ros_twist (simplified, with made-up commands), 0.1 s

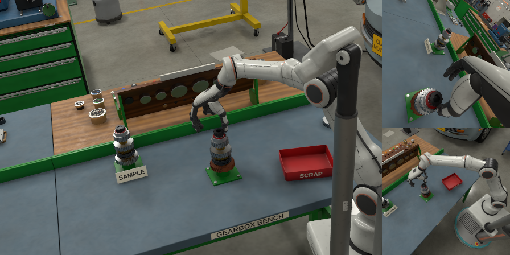R 618 443 210, -4 -7 -100, 56 82 -8, 90, tips 14 11 176, 34 122 178, 9 122 178, -14 57 94, -31 56 84. Base. Camera -1033 523 1249, 85 0 -53, -8 -99 -12

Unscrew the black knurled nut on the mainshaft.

twist: {linear: {x: 0.001, y: -0.004, z: -0.002}, angular: {x: 0.00, y: 0.00, z: 0.00}}
gripper: {position: 0.075}
thumb: {thumb_x: 0.015, thumb_y: 0.003, thumb_z: 0.001}
index: {index_x: 0.000, index_y: 0.000, index_z: 0.000}
middle: {middle_x: 0.000, middle_y: 0.000, middle_z: 0.000}
ring: {ring_x: 0.000, ring_y: 0.000, ring_z: 0.000}
little: {little_x: 0.000, little_y: 0.000, little_z: 0.000}
cmd_vel: {linear: {x: 0.000, y: 0.000}, angular: {z: 0.00}}
